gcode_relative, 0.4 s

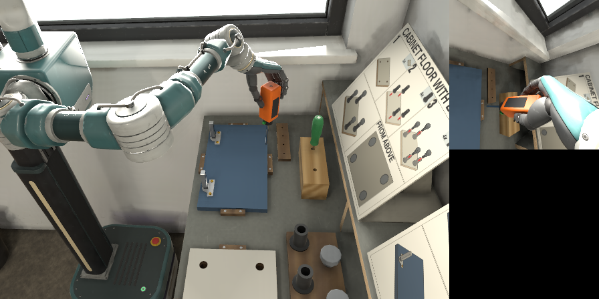R 612 89 248, 26 -23 -94, 63 77 -2, 36, tips 16 20 125, 20 70 125, 4 70 125, -13 70 122, -28 68 110. Base. Camera 608 -721 851, -11 70 -70, 99 10 -6

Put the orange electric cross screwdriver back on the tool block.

G91 G1 X46.2 Y-28.5 Z6.3 A0.2 B-0.5 C-16.2 S20.4
M100 (thumb) -2.3 -0.1 0.1
